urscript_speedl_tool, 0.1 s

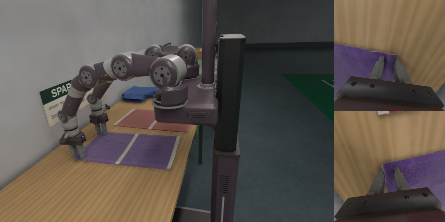R -418 586 1131, 4 100 -1, 97 -4 -25, 30. L -467 586 896, 4 100 -1, -97 4 24, 31. Base. Camera 1401, -2 38 93, 100 5 0

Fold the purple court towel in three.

speedl(in_tool([0.001, 0.017, 0.000, 0.00, 0.00, 0.00]), a=5) # right
rq_move(192) # right
speedl(in_tool([-0.005, -0.022, 0.004, 0.00, 0.00, 0.00]), a=5) # left
rq_move(191) # left
set_base([0.000, 0.000, 0.00])
